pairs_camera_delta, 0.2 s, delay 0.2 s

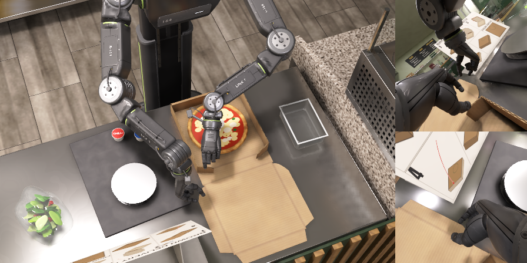R 2 212 1832, 73 45 51, -67 58 46, 14, tips 13 21 104, 13 58 106, 5 37 62, -8 34 55, -18 33 50. L 27 103 1884, -4 81 59, 6 -59 81, 13, tips 12 -21 104, 13 -58 105, 5 -37 63, -8 -34 56, -18 -33 50. Base. Camera 1736, 2 -53 -85

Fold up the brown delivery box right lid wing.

R: position x=+2 y=+11 z=+19 rotation rx=-1.3 ry=-3.4 rz=+1.5 thumb thumb_x=+0 thumb_y=+0 thumb_z=+0 index index_x=+0 index_y=+0 index_z=+0 little little_x=+0 little_y=+0 little_z=+0 | L: position x=-1 y=+10 z=+18 grip=+1 thumb thumb_x=+0 thumb_y=+0 thumb_z=+0 index index_x=+0 index_y=+1 index_z=+0 middle middle_x=+0 middle_y=+0 middle_z=+0 ring ring_x=+0 ring_y=+0 ring_z=+0 little little_x=+0 little_y=+0 little_z=+1 | base forward=+0 left=+0 turn_left=+0.0
